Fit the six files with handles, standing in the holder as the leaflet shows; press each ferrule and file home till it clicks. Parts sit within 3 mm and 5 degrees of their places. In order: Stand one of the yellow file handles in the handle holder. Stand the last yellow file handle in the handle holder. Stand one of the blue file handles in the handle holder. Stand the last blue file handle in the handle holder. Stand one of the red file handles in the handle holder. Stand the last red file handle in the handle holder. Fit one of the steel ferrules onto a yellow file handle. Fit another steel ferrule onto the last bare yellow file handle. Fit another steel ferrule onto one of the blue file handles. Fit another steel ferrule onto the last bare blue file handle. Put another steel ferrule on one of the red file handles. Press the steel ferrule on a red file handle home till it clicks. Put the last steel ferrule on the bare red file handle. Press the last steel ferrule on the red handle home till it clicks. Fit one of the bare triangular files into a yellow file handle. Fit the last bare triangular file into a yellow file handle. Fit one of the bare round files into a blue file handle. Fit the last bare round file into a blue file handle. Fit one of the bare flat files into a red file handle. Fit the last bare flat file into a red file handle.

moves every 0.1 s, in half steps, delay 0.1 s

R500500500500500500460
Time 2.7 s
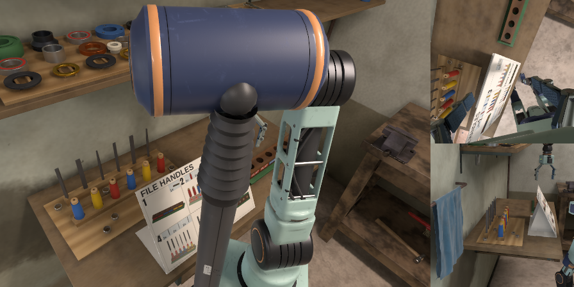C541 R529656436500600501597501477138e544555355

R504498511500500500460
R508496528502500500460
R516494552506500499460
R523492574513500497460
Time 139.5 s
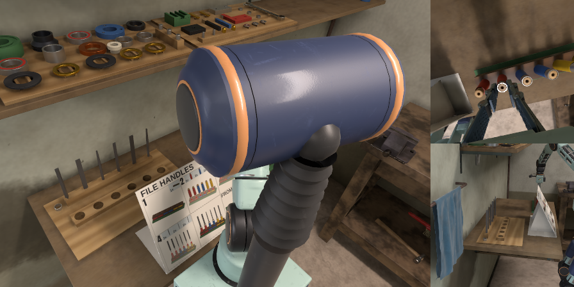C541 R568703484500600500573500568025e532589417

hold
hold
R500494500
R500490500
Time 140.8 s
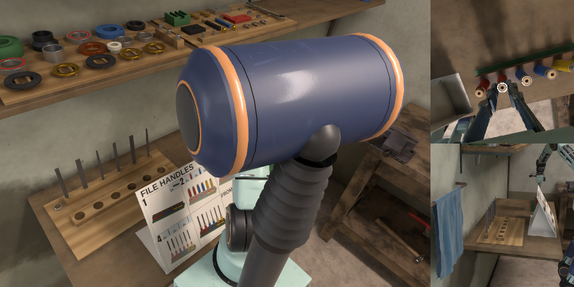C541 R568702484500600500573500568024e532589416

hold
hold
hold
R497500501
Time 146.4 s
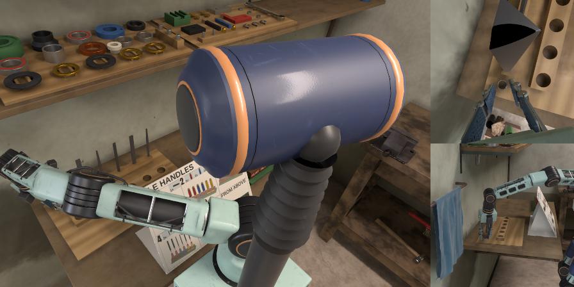C541 R376727411507597525596500472038e443632352

hold
R500502500
hold
hold
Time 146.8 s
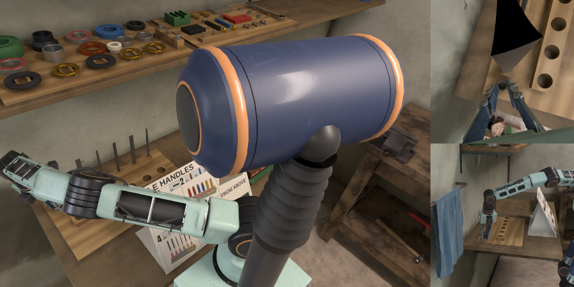C541 R376728412507597525596500472025e443633352

hold
hold
R503480497
R512456492
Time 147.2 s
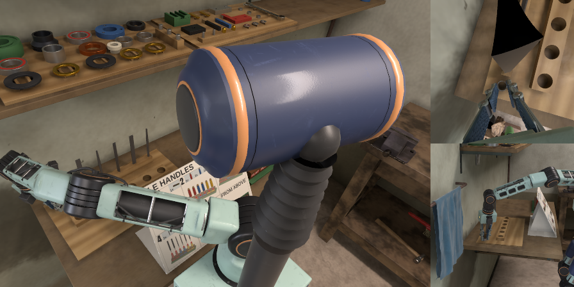C541 R376727412507597525596500472024e443633352

R536440483500498500500e510430452
R564438477501496498500e519410434
R586446487499494497500e530404445
R596454504499492497500e535410463
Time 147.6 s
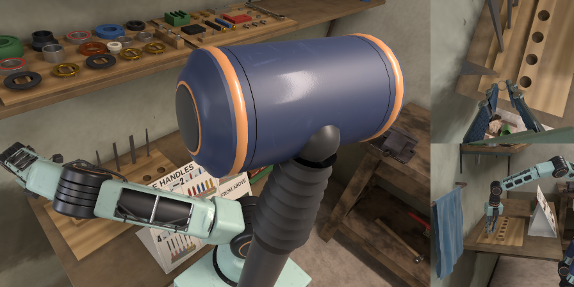C541 R386715408506597525597501475024e446617342

R602462520499490497500
R601468528499490497500
R596472535499488497500
R596472541501484498500
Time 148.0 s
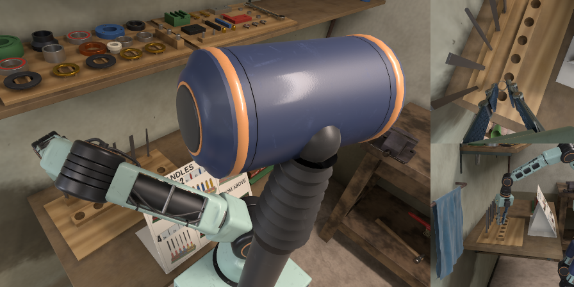C541 R408707413504597525598501482024e455598338

R596474545501484498500
R593476546499484497500
R592478548499482497500
R592478548501480498500e548452540
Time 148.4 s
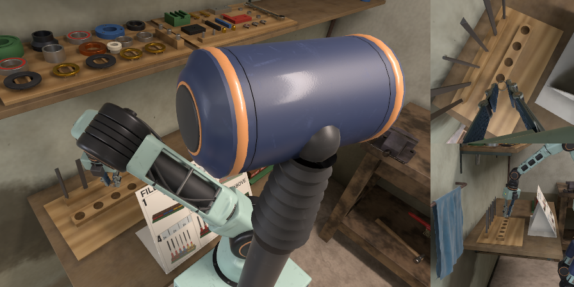C541 R429701423501597526600500495024e465583344

R593476551500478500500e553454544
R593478553500478500500
R591480552500480500500
R590480549499478497500
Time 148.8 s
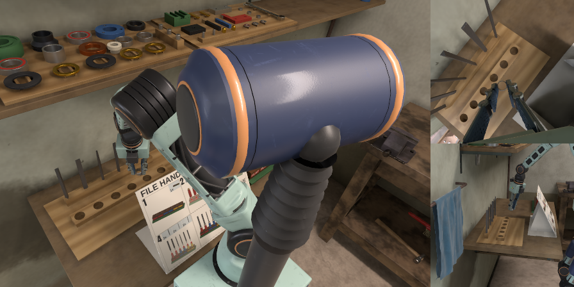C541 R449696435496597526599501512024e477572354

R594480551499478497500
R591480552500478500500
R593480553500478500500
R592482550500478500500
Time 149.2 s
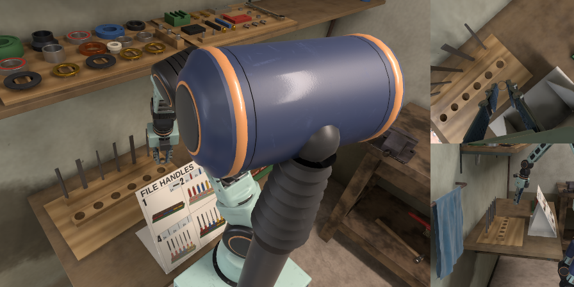C541 R470691447492597525596500529024e492565365

R590484549500478500500
R594482549500478500500
R594482549500478500500
R595484547500480500500
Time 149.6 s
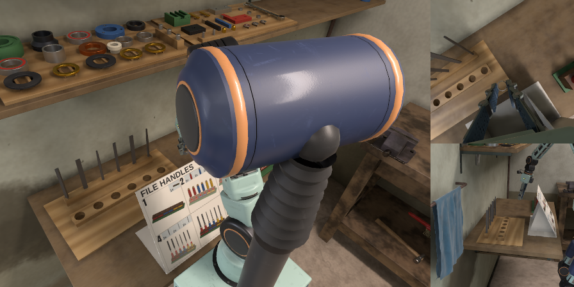C541 R491687458488597523590500545024e505562374

R595484547501482498500e535504535
R597486544500482500500e533508536
R599488538500484500500
R602490537503484499500
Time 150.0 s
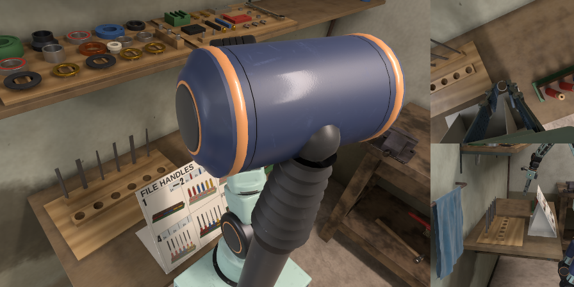C541 R512684468485597521582500557024e514563382

R602490531503486499500
R603494524500488500500
R606498517500490500500
R605508508500492500500
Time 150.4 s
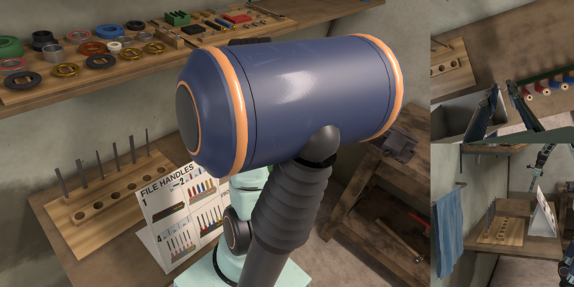C541 R535682474483597520576500565024e523566390

R597522496
R585538489501496498500
R557548489
R530550491
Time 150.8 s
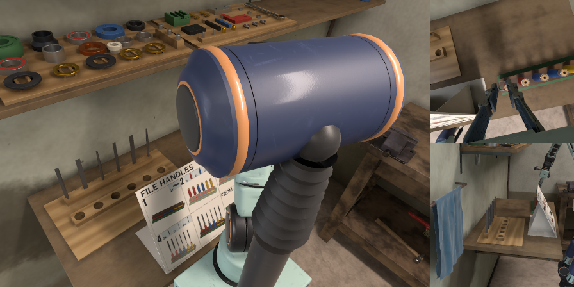C541 R556688473482597519573500568024e533569396

R511534494
R503514499
R498504499
hold
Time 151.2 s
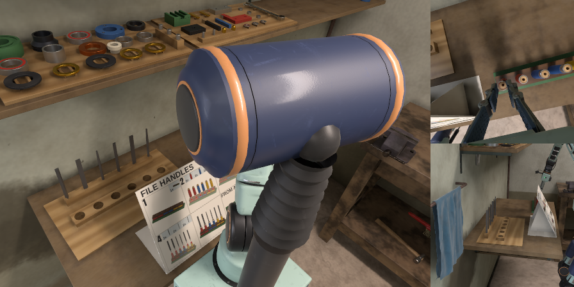C541 R558695473483597519573499568024e536572400

hold
hold
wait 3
R503510499e496506509
R504520500
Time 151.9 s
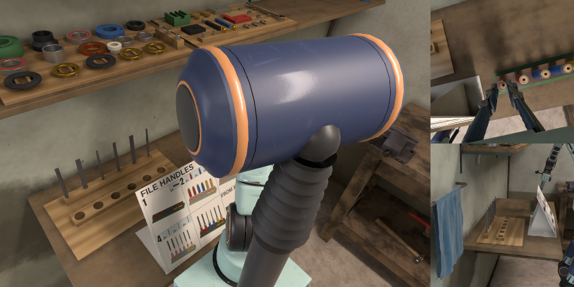C541 R558695473483597519573499568024e535572400

R502520501
R502516501
R500514500
R500514500
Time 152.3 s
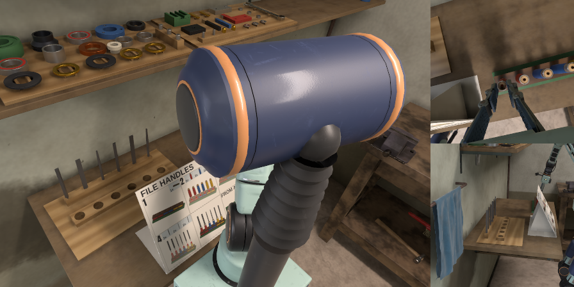C541 R559699473483597519573500568024e536574402

R500512500
R500508500
R500504500
hold
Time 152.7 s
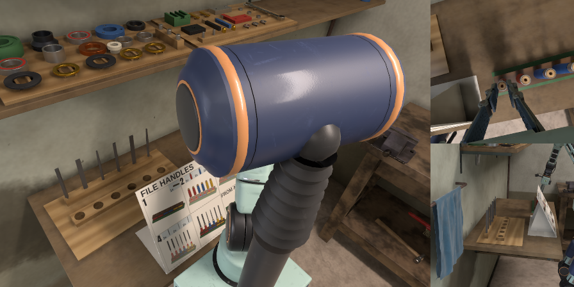C541 R558701473483597519573499568024e536575404

hold
R500502500500500500514
hold
hold
hold
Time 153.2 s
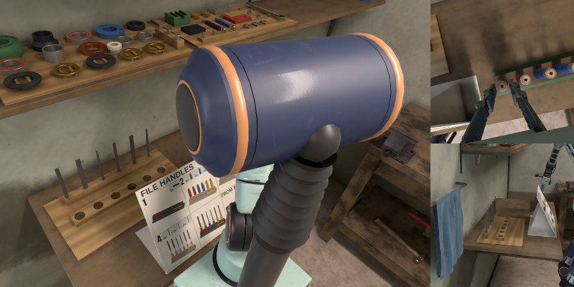C541 R558702473483597519573499568038e536575404

R497490503493500495500
R495474507484500487500
R492472508476500479475
R497488503473500476500
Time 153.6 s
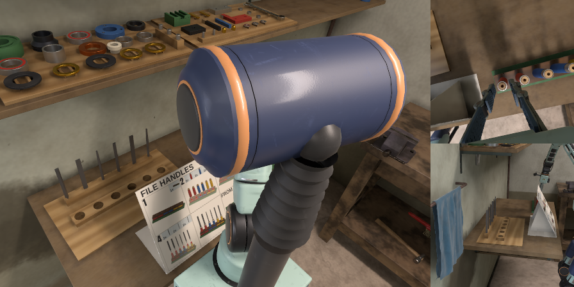C541 R558698473489599512573500568038e532575404

R502502501480500481500
R502508501
R501508498
R500508500500500500500
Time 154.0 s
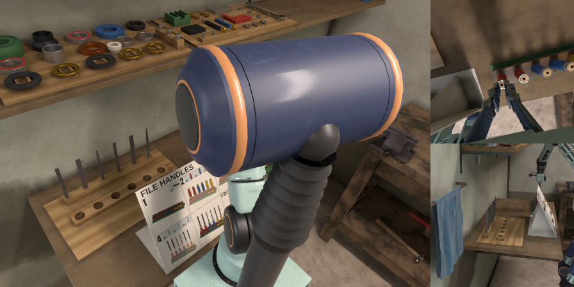C541 R558698474500600500573500568013e523580408

R500510500
R500514500
R500516500
R500522500
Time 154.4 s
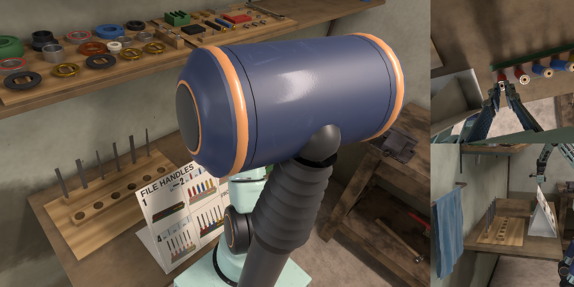C541 R558700474500600500573500568013e523581409

R500526500
R499530497
hold
hold
R500522500
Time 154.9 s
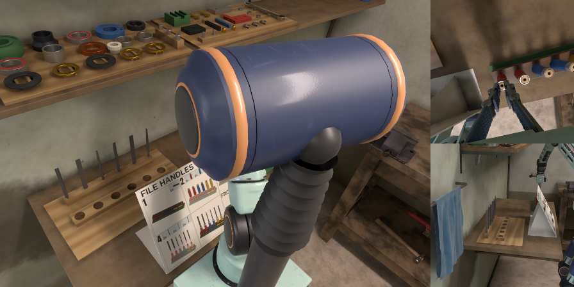C541 R558700474500600501573500568013e524581410

R500512500
R500502500498500499525
R499492497
R500488500
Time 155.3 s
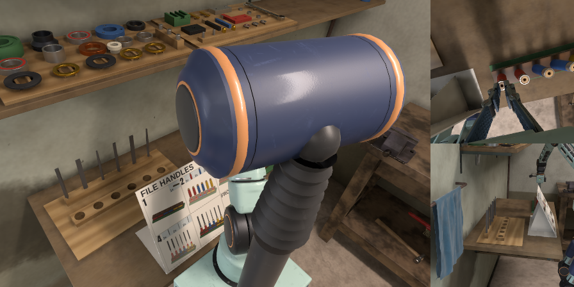C541 R558700474500600500573500568014e524581409

R500494500
R500508500
R500524500
R500524500500500500462
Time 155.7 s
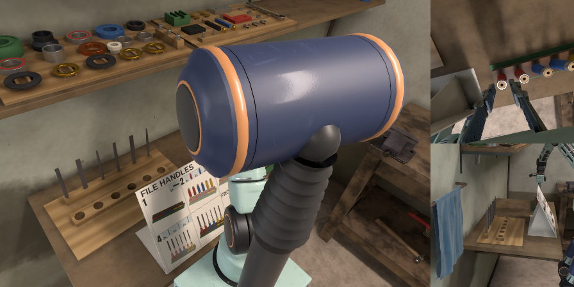C541 R558699474500600500573500568038e523581409

hold
hold
R500498500
hold
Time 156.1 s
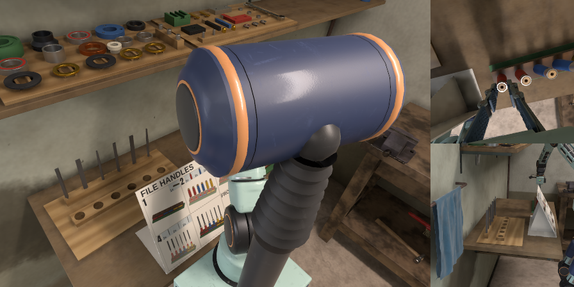C541 R558703473500600500573500568025e524582410

hold
R500496500
R500492500
R500492500
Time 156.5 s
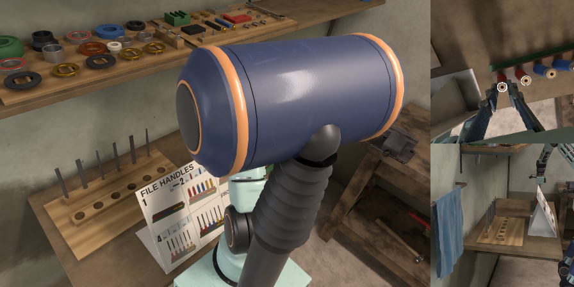C541 R558702474500600500573500568024e524582410

R500494500
hold
hold
hold
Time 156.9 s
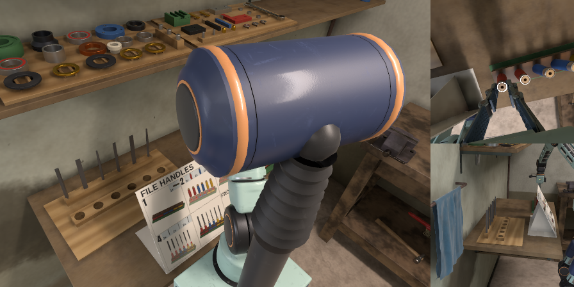C541 R558701474500600500573500568024e524581409

R500506500
R500510500
R500508500
R500504500502500501514
hold
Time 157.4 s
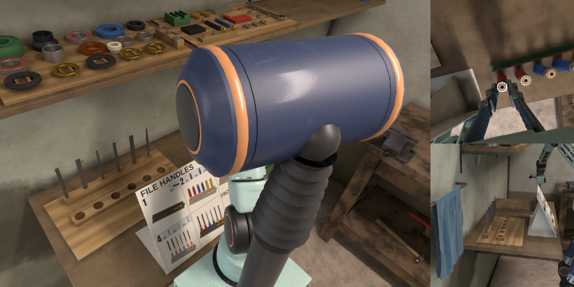C541 R558702474500600500573500568024e524582410

R500500500500500500500
hold
R497498501
R483488508
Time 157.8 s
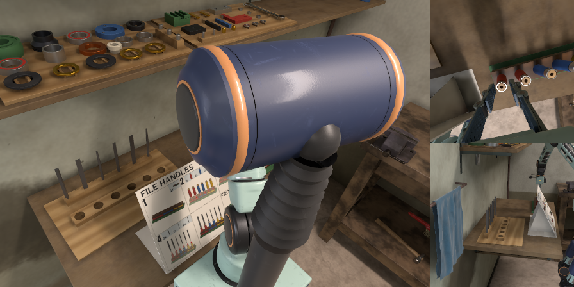C541 R558703474500600500573500568038e524582410

R465478515e475498493
R440472513
R417468506502500501500
R406472490504500502500
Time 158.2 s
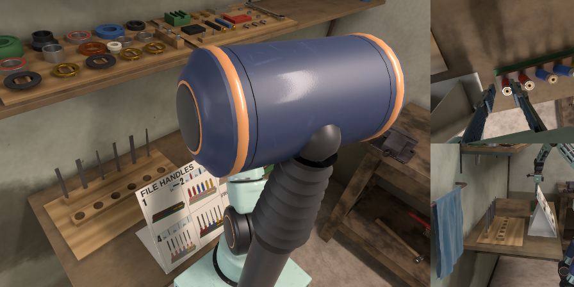C541 R550698476500600500573500568038e519581408

R404480476503500503500
R403486467502500505500
R404490461504500506500
R405492457504500506500
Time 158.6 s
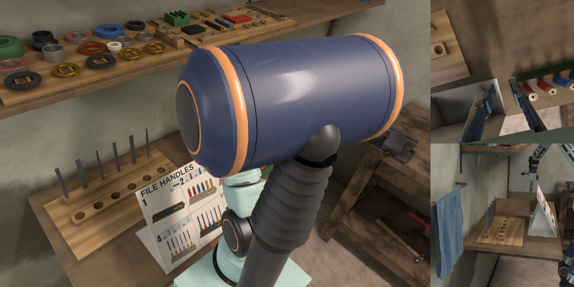C541 R528693472498600503573500568038e511574399

R403494456506498507500e475474448
R406496455506498507500
R408496456506500507500
R408496456508500508500
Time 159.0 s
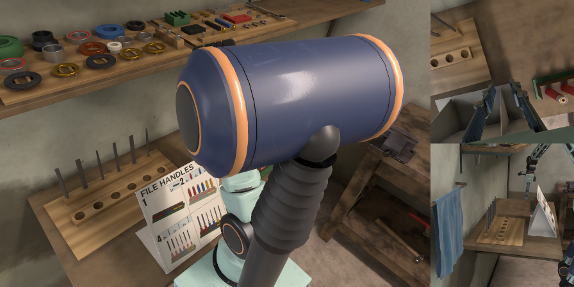C541 R507692462493599508573500569038e506568387

R407496454508500508497
R406496451508500508500
R408498452508500508500
R409500452508498508500
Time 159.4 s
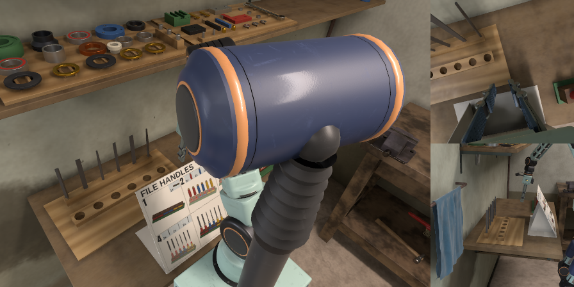C541 R486691451488598514573499569035e504564377

R407500454507498509500
R407498454507500509500
R407498454508500508500e478498465
R406500451508498508500e474500465
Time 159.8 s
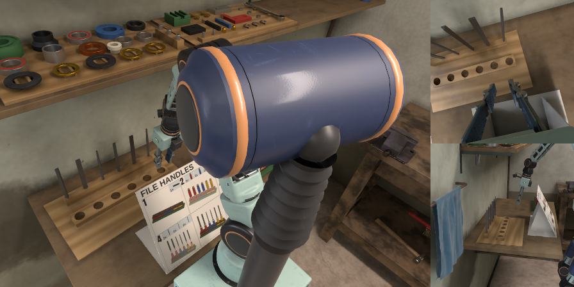C541 R466691441482596520573500569035e502562369

R408502452508498508500e472502468
R407502454508500508500e470506468
R407502454506500507500e468510467
R407502454506500507500e463512465
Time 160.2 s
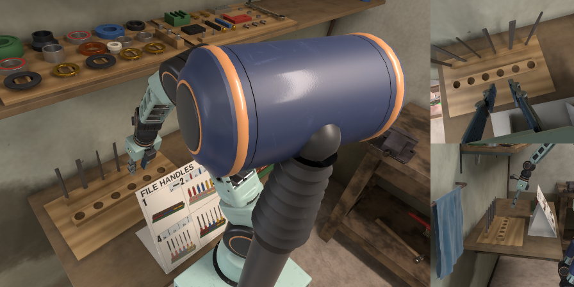C541 R445691430477594525572499569035e495562361

R407502454506500507500e459514463
R404504455506498507500e456520461
R405508457504498506500
R406510460504500506500
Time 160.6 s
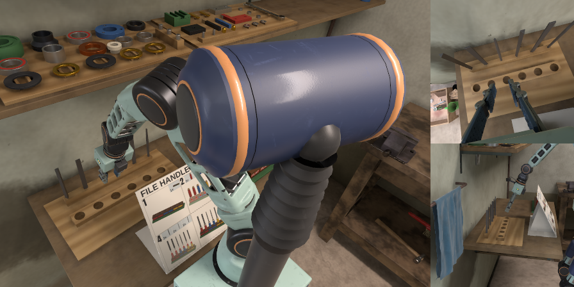C541 R424692420473592529572499569035e485566352

R405512462
R408518471503500503500
R410524481
R427528497
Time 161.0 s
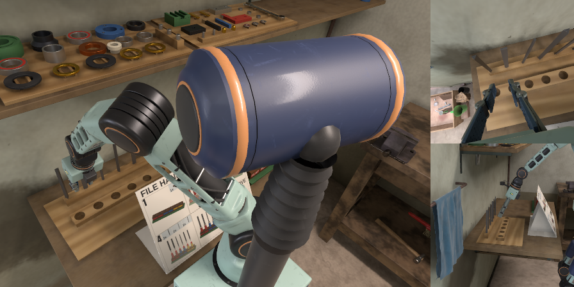C541 R403695411470590531572500569035e473575344

R451526514
R476518516
R492506509
R498500504
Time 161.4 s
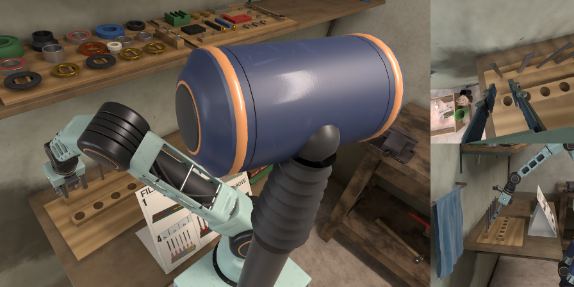C541 R392700412470590531572500569035e465583345

hold
hold
hold
R486510512
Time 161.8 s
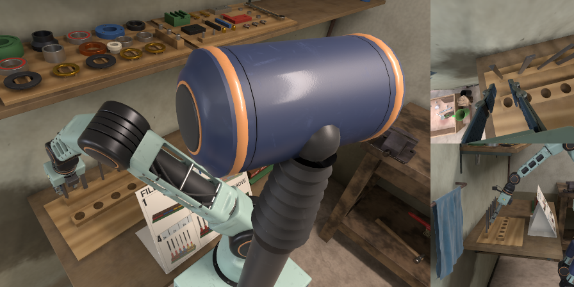C541 R391700413470590531572500569035e465583345

R473520523
R469524526
R475518522500500500465
R487510514
